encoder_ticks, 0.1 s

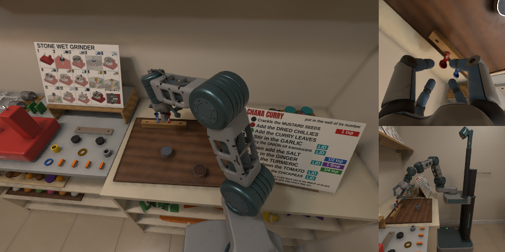R joints -10 -43 22 95 29 41 -61, 611 331 1015, 47 2 -88, -3 100 1, 54, tips 0 -37 157, 36 0 157, 0 37 158, -37 0 157. Torso joints 596. Base. Head 5 48. Camera 18 172 1567, 67 6 -74, 9 -100 0
1931,1560,2296,3127,2373,2514,1350,54,0,-37,157,36,0,157,0,37,158,-37,0,157,596,0,0,2048,2106,2594

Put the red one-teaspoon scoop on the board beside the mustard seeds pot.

1928,1558,2307,3133,2373,2503,1358,55,0,-37,157,37,0,157,0,37,158,-37,0,157,596,0,0,2048,2104,2593
